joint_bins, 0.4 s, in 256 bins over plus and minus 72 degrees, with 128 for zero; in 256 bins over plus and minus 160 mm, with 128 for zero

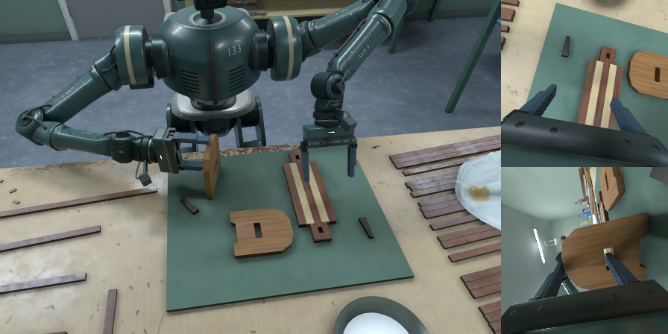R joints 41 61 -54 132 -46 15 -155, 376 -38 112, 25 97 2, 1 2 -100, 76. L joints -28 130 30 128 87 -51 68, 452 249 77, 50 0 -87, -1 -100 0, 100. Torso joints 267. Base. Camera 1035 -25 735, -69 10 -72, 14 99 0

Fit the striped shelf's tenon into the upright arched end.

149 137 116 132 108 133 161 176 116 136 139 129 122 126 144 232 128 128 128 128
